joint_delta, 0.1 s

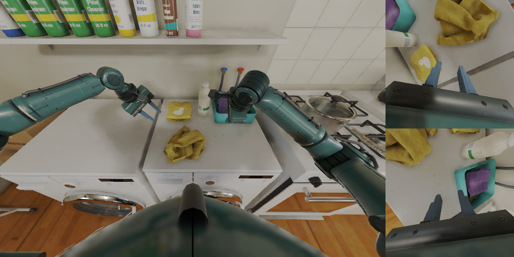R joints 56 32 -49 114 40 -103 -34, 517 -143 1032, 54 1 -84, 84 -1 54, 36. L joints 80 48 -79 92 92 -66 -98, 552 167 1006, 24 -42 -88, -58 66 -48, 36. Torso joints 428. Base. Head 0 45. Camera 111 0 1358, 71 0 -71, 0 -100 0

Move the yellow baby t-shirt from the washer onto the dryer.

R489483486525495474532500 L472476508442544513356500 B500500500
